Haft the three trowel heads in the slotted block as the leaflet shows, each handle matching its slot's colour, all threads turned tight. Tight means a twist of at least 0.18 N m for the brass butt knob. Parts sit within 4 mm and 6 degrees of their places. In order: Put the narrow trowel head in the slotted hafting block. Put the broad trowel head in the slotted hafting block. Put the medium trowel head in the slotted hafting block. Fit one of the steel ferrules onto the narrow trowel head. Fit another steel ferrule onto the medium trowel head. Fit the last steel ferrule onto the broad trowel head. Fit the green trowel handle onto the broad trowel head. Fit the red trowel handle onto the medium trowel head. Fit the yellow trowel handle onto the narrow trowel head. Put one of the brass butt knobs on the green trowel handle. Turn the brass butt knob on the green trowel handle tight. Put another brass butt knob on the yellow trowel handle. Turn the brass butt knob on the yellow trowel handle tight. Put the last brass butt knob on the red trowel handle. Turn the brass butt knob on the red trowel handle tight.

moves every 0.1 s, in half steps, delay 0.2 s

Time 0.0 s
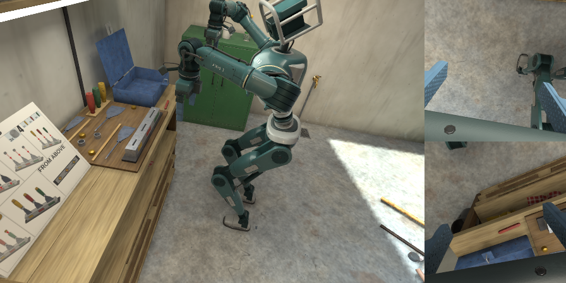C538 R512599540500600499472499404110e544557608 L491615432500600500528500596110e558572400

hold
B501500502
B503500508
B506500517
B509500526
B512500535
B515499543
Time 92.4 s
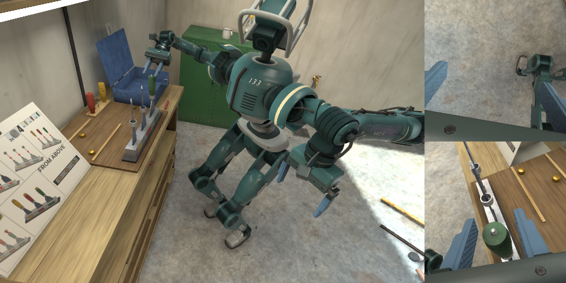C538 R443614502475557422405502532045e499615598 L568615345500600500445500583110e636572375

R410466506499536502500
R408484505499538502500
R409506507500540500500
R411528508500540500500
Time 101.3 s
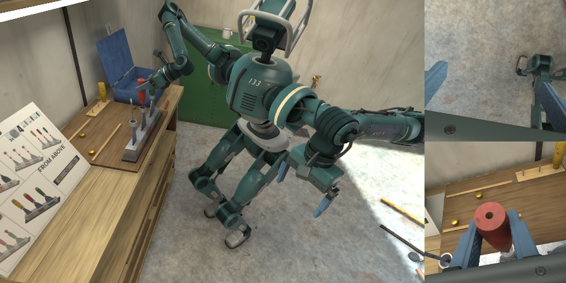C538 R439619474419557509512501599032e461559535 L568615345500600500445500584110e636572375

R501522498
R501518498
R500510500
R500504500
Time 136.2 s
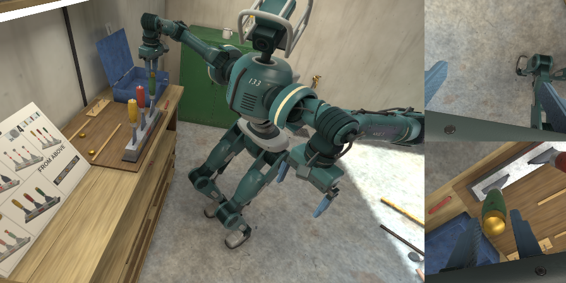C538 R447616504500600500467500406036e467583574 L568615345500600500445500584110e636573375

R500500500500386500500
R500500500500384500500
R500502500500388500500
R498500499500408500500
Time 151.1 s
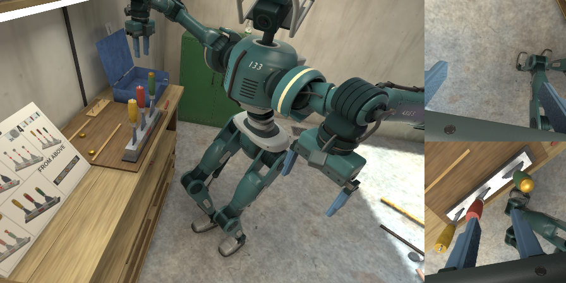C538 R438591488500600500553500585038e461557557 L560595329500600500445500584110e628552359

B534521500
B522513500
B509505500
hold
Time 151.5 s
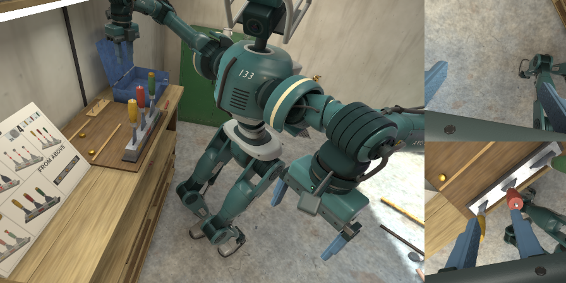C538 R428591466500600500553500585038e451557535 L550595307500600501445499584110e617552337

hold
hold
hold
hold
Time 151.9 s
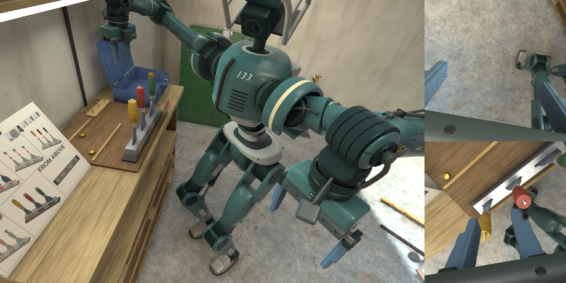C538 R428591466500600500553500585038e451557535 L549595307500600500445500584110e617552337

hold
R494510499500496500504
R484524497500492500500
R469544497500484500500
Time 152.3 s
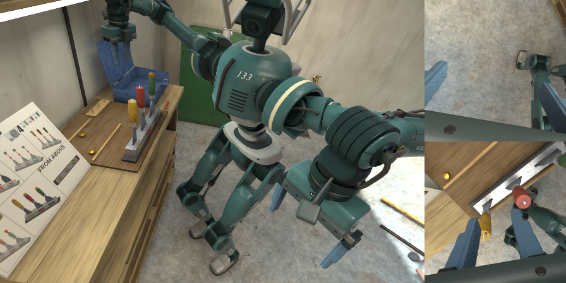C538 R427591466500600500553500585038e451557535 L549595307500600500445500584110e617552337

R456562496500476500500
R446578493500468500500
R438588492500466500500
R435592493500464500500
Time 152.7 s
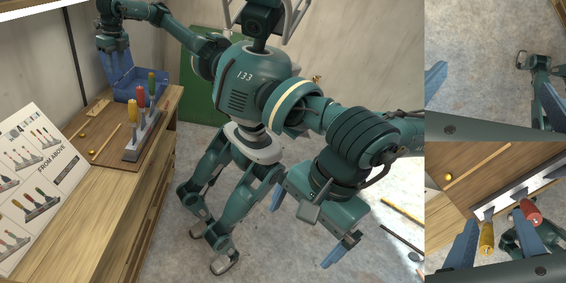C538 R419603465500600500538500592042e448561534 L549595306500600500445500584110e617552337

R435592493500464500500e480512476
R436592491500464500500
R436590491499464502500
R438590492499464502500
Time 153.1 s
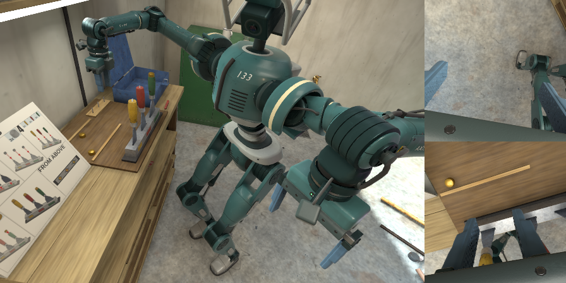C538 R405623464501600500513499599042e444564528 L549595306500600500445500584110e617552337

R435592493499464502500
R436592491498466499500
R436592491498466499500
R438592492499466502500
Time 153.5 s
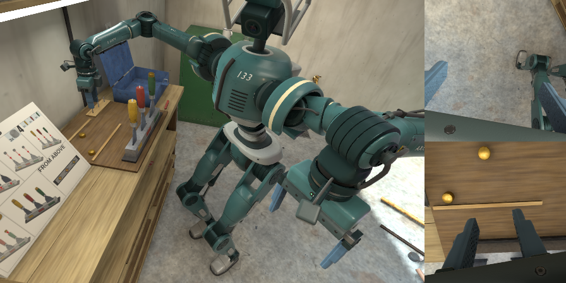C538 R393639463500600500491500600042e439568522 L549595306500600500445500584110e617552337

R440592493499466502500
R450586493499472502500
R464574493497480501500
R480554495499490502500
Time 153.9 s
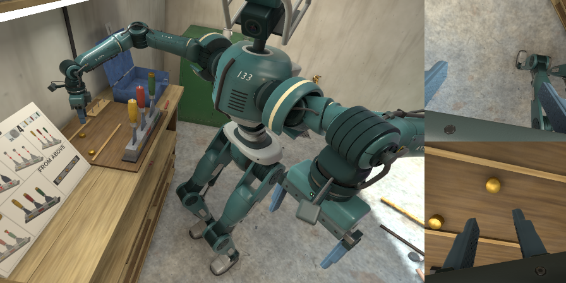C538 R381659461501600500467500595042e434576510 L549595306500600500445500584110e617552337

R490534498499496502500
R496516498
Re498494495
hold
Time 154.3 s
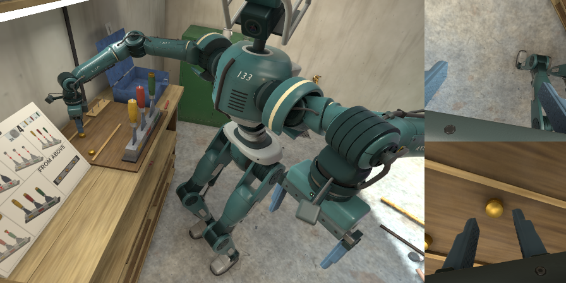C538 R377669461500600500461500592042e432584503 L549595306500600500445500584110e617552337

hold
hold
R500510500
R501522498
R501534498
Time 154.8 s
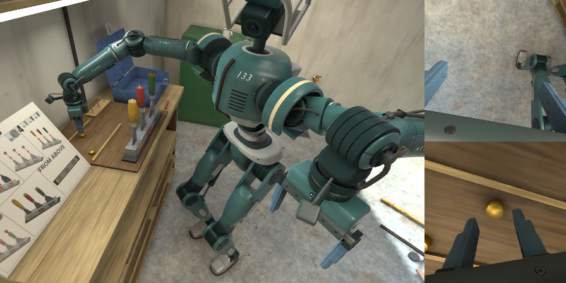C538 R377669461500600500461500592042e432583502 L549595306500600500445500584110e617553337

R501540498
R500536500
R500524500
hold
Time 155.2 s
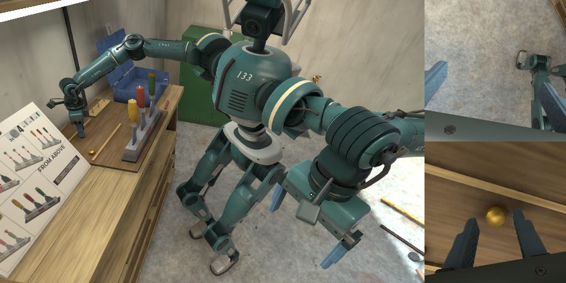C538 R377676461500600500461500592042e432587500 L549595306500600500445500584110e617553337

hold
R500500500
hold
R500500500500500500460
R501500498500500500460
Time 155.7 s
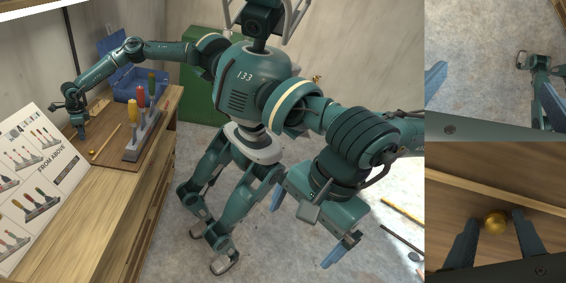C538 R377678460500600500461500592042e432588499 L549595306500600500445500584110e617553337

R500500500500500500464
hold
R500500500
hold
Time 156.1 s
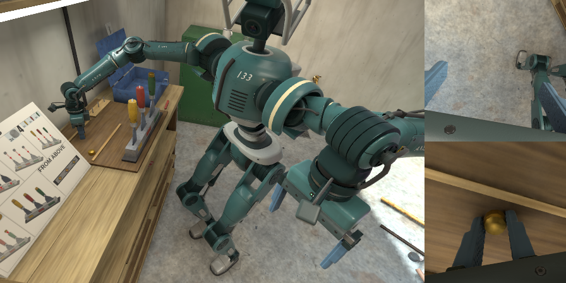C538 R377678460499600500461500592026e432588499 L549595306500600500445500584110e617553337

hold
R500488500
R500474500
R500468500500498500500
R503470499500494500500
R510474498501486498500
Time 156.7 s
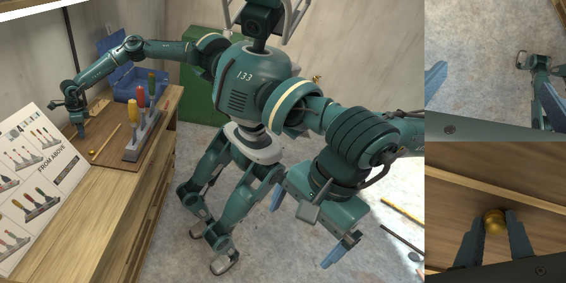C538 R377675460499600500461500592026e432587500 L549595306500600500445500584110e617553337

R518472495500478500500
R525470494500470500500
R529466493500464500500
R532464492501460498500
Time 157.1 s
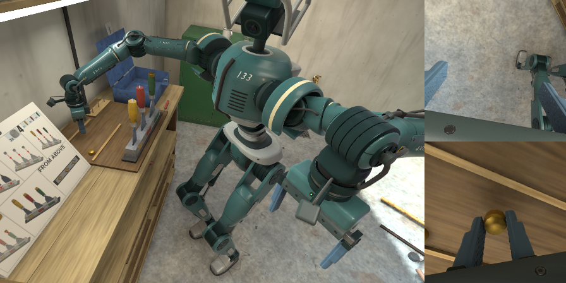C538 R380669460499600500450500587026e432583503 L549595306500600500445500584110e617553337

R530464492500460500500
R531464490498460499500
R532466492498460499500
R532466492501458498500
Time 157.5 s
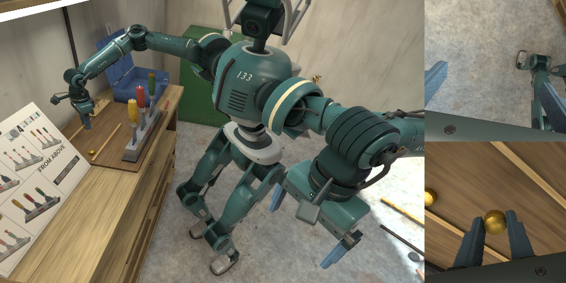C538 R387661458500600500425500566026e434578510 L549595306500600500445500584110e617553337

R532464492500458500500
R532466492500460500500
R531466494500462500500e507478514
R530466492501460498500e506482511
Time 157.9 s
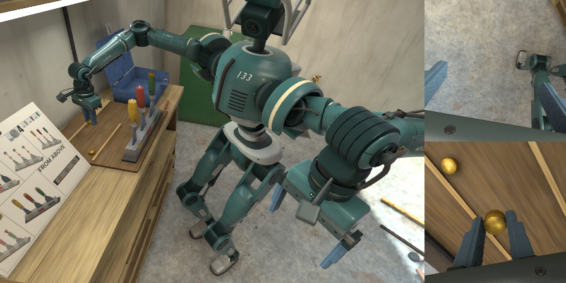C538 R394654456500600500409500541026e435575515 L549595306500600500445500584110e617553337

R532464492501460498500e507486514
R532466492500460500500e507488514
R532466492500460500500
R532466492501458498500
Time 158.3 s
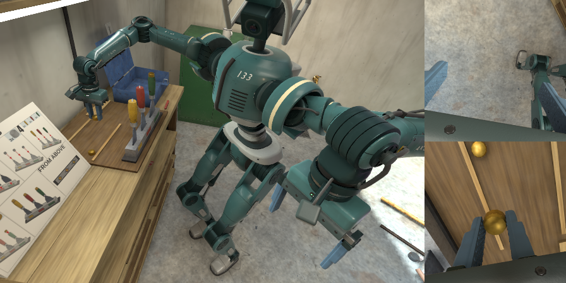C538 R400647454500600500401500513026e437571517 L549595306500600500445500584110e617552337

R532466492501458498500
R532466492500460500500
R530464492500462500500
R530464492500460500500
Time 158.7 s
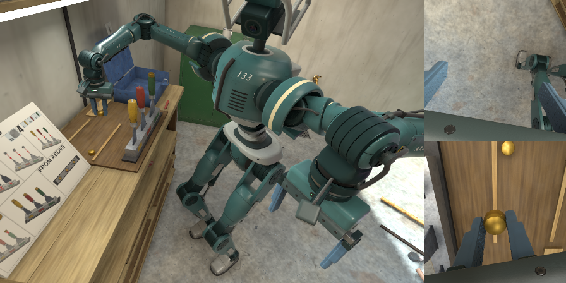C538 R407640453500600500401500483026e438569520 L549595306500600500445500584110e617552337

R532466492500460500500
R532466492498460499500
R531466494501460498500
R530464492501458498500e504484502
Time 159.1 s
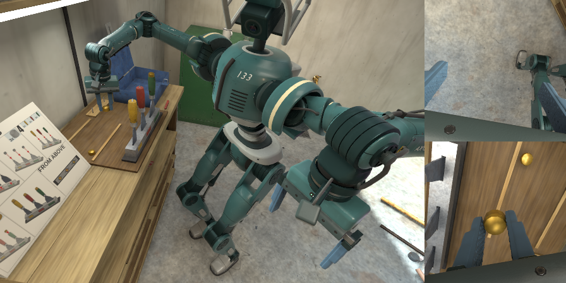C538 R413633451500600500409500459026e439568521 L549595306500600500445500584110e617552337

R532466492500460500500e504482500
R532466492500460500500
R532466492500460500500
R530466492501460498500
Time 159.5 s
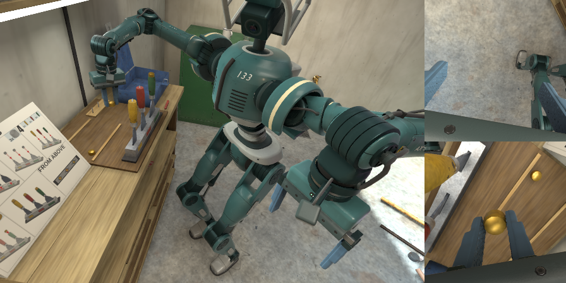C538 R419626450500600500425500434026e440565522 L549595306500600500445500584110e617552337

R532466492501460498500
R532466492500460500500
R532466492500460500500
R530468492500460500500
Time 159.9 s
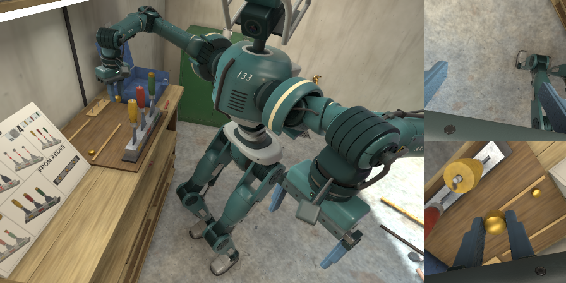C538 R427618448500600500451500413026e441562522 L549595306500600500445500584110e617553337

R530470492500460500500
R527476493500464500500
R524484495501470498500e502488496
R517494497501478498500
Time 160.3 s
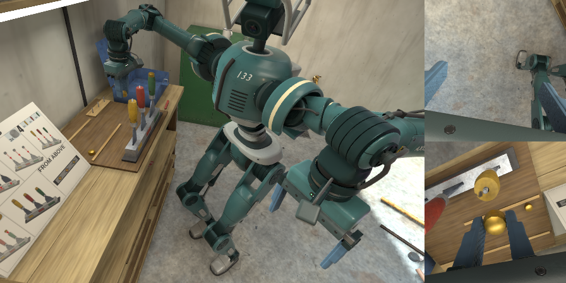C538 R432612446500600500474500403026e441561522 L549595306500600500445500584110e617553337

R511500496500486500500
R505502498
hold
hold
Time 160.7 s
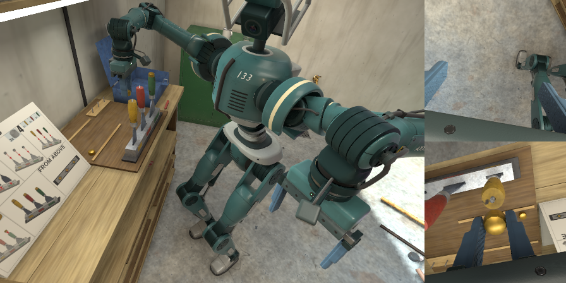C538 R436611445500600500488500401026e441559521 L549595306500600500445500584110e617553337

hold
R510504498
R519508497
R521508496
R519508497
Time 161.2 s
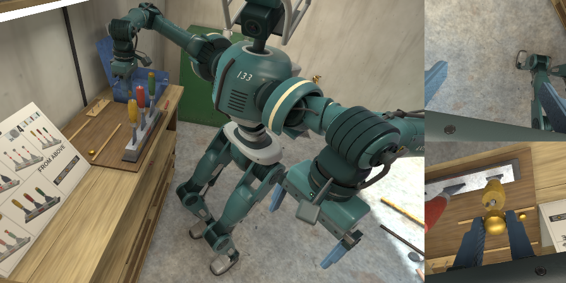C538 R438612445500600500488500401026e441560521 L549595306500600500445500584110e617553337

R512508499
R504510500
R500512500
R500512500
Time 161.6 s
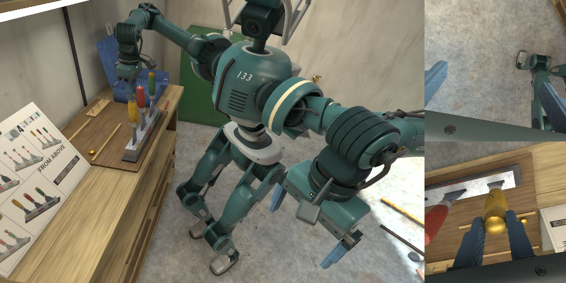C538 R440613445500600500488500401026e441560520 L549595306500600500445500584110e617553337

R500510500
R500508500
hold
R500502500
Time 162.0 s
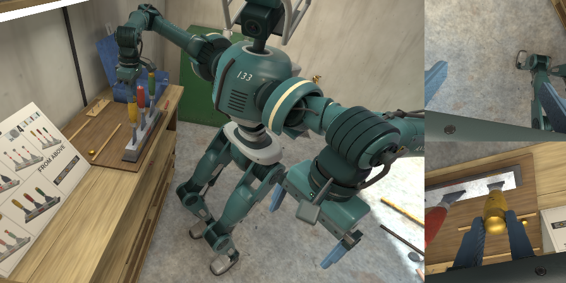C538 R440616445500600500488500401026e440561520 L549595306500600500445500584110e617553337

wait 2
R500502500500520500500
R500502500500544500500
R500502500500574500500e503490499
R500502500500596500500
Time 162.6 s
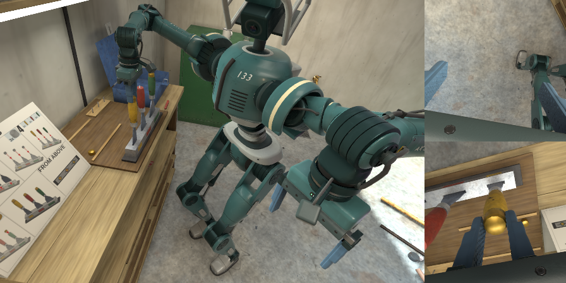C538 R440616445500600500483500401026e440561520 L549595306500600500445500584110e617553337

R500502500500608500500
R500502500500608500500e503490499
R500502500500608500500
R500502500500610500500
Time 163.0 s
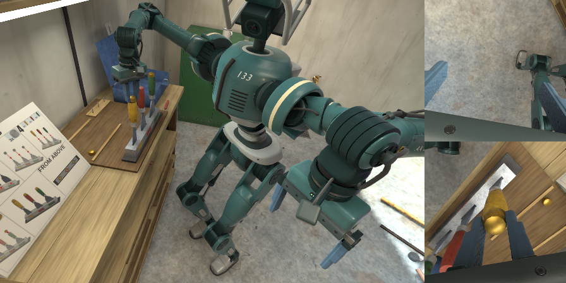C538 R440616445500600500422500437026e441559520 L549595306500600500445500584110e617553337

R500502500500610500500e503490499
R500504500500608500500
R500504500500610500500
R500504500500610500500e504488502
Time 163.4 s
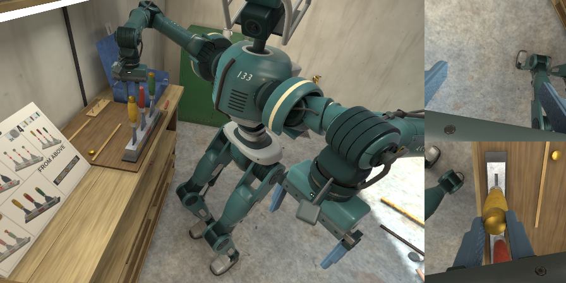C538 R440616445500600500401500511026e441557520 L549595306500600500445500584110e617552337

R500504500498610499500
R500504500500608500500
R500504500500608500500e503488497
R500504500500608500500
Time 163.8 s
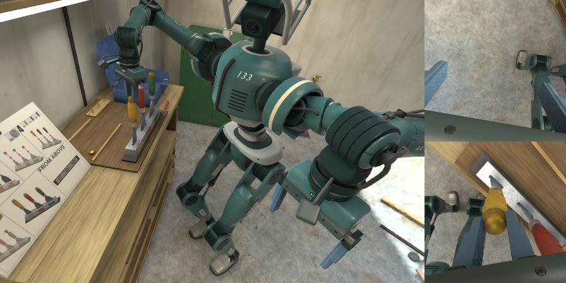C538 R440616445500600500438500578026e442555520 L549595306500600500445500584110e617552337

R500504500500610500500
R500504500500610500500e504486495
R500504500500610500500
R502504501500608500500
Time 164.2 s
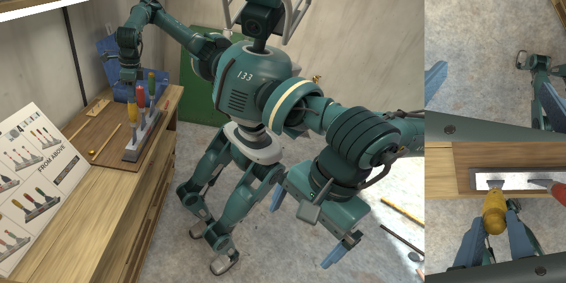C538 R440616445500600500511500599026e443552520 L549595306500600500445500584110e617552337

R502504501500608500500e504486495
R500504500500604500500
R500504500500586500500
R500504500501564498500
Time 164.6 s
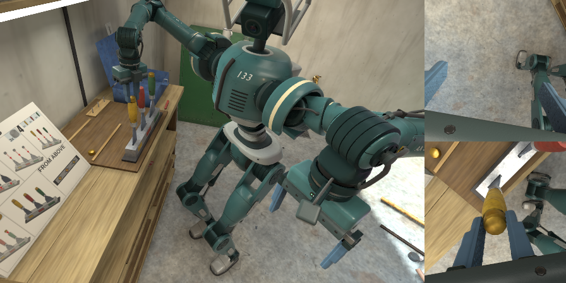C538 R440616445499600500571501570026e444550519 L549595306500600500445500584110e617552337

R500502500501534498500
hold
hold
R500504500500476500510
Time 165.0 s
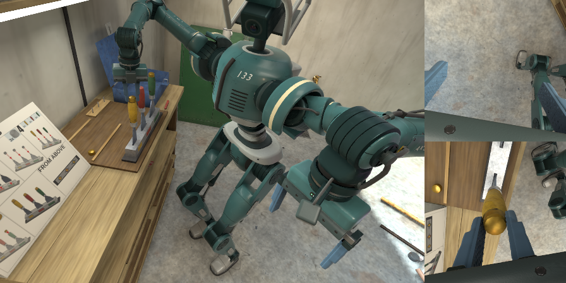C538 R440616445500600500595500530026e444549519 L549595306500600500445500584110e617552337

R500502500500450500500e499502502
R500502500500420500500
R500500500500398500500
R500500500501386498500
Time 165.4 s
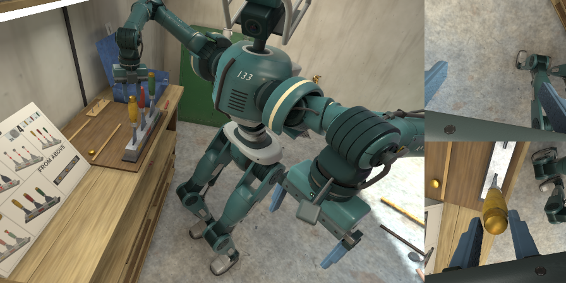C538 R440617445500600500586500551036e444549519 L549595306500600500445500584110e617552337

R500500500501384498500e497510503
R500500500500386500500
R500498500500386500500
R500500500500386500500
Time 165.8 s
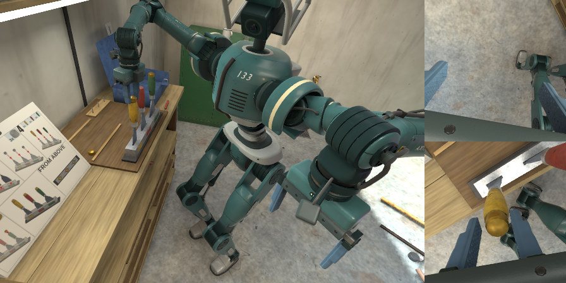C538 R440617445500600500523500597036e443552520 L549595306500600500445500584110e617552337

R499500502500386500500e497510501
R500500500500384500500
R500498500500384500500
R500500500500384500500
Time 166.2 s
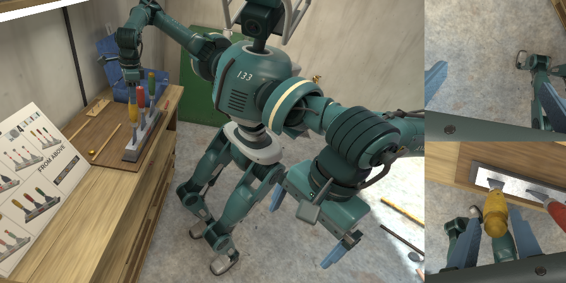C538 R440617445500600500444500583036e442555520 L549595306500600500445500584110e617552337

R500500500500386500500e498506499
R500500500500386500500
R500500500502386501500
R500502500502386501500
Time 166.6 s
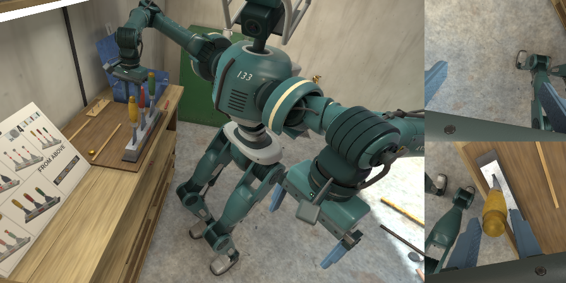C538 R440616445500600500403500524036e441557520 L549595306500600500445500584110e617552337

R500500500501384498500e498506499
R500500500501386498500
R500498500500386500500
R499500502500384500500
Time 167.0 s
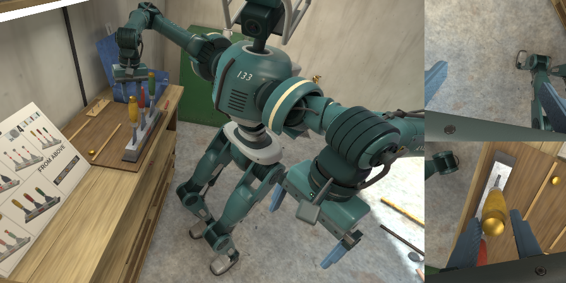C538 R440616445500600500422500437036e441559520 L549595306500600500445500584110e617553337

R499500502500384500500e499506497
R500500500502384501500
R499498497502386501500
R500500500501384498500e498506499
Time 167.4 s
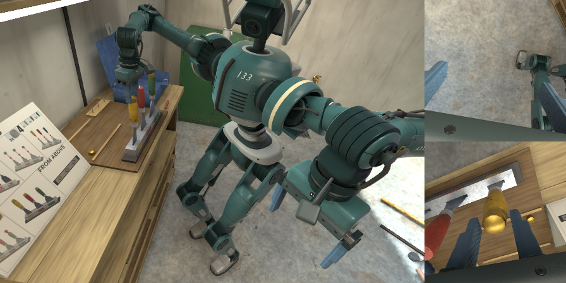C538 R440616445500600500495500400036e440561521 L549595306500600500445500584110e617552337

R500502500501386498500
R500500500500384500500
R500500500502388501500
R500500500502408501500e498504499
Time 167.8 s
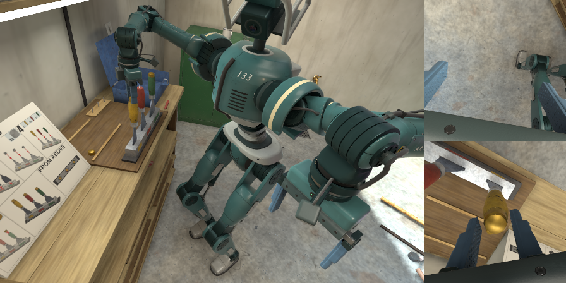C538 R440616445500600500570500429036e440563520 L549595306500600500445500584110e617552337

R500500500500434500500
R500500500500464500500
R499500502500486500500
hold
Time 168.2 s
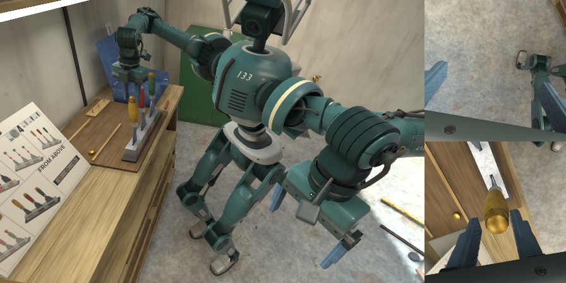C538 R440616445500600500598500480036e439564520 L549595306500600500445500584110e617552337

R500500500
R500500500500506500464
R500500500500524500500
R500500500500548500500
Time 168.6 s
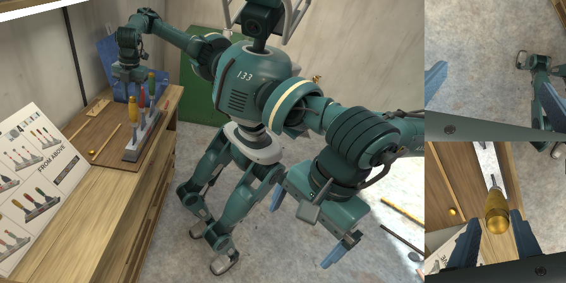C538 R440616445500600500599500483036e439564521 L549595306500600500445500584110e617552337

R500500500500578500500e503490499
R500500500500602500500
R501500498500614500500
R501500498500614500500e501490498
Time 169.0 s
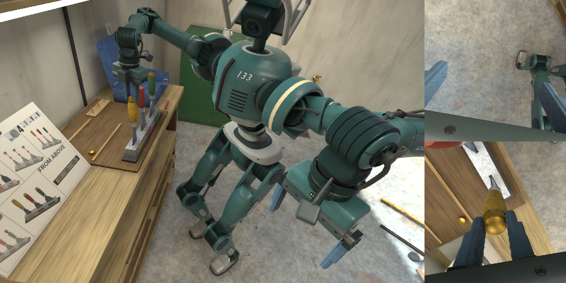C538 R440616445500600500583500444026e440563520 L549595306500600500445500584110e617553337

R500500500498614499500
R502500501499616502500
R502500501500616500500e504488502
R500500500500616500500
